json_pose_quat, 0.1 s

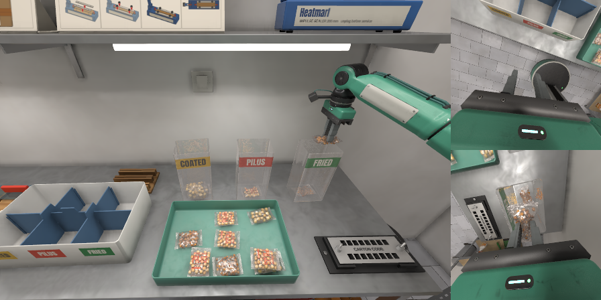R 657 -473 1102, 0 0 -100, 99 -11 0, 19. L 329 470 1126, 15 0 -99, 2 -100 0, 36. Base. Head -9 34. Camera 141 -13 1439, 81 -12 -57, -15 -99 0
{"right": {"position": [0.657, -0.473, 1.102], "rotation": [0.002, 0.746, 0.666, -0.001], "gripper": 0.019}, "left": {"position": [0.329, 0.470, 1.126], "rotation": [0.001, 0.997, 0.009, 0.073], "gripper": 0.036}, "base": [0.000, 0.000, 0.000], "head": [-0.150, 0.601]}

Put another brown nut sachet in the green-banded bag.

{"right": {"position": [0.658, -0.474, 1.094]}}
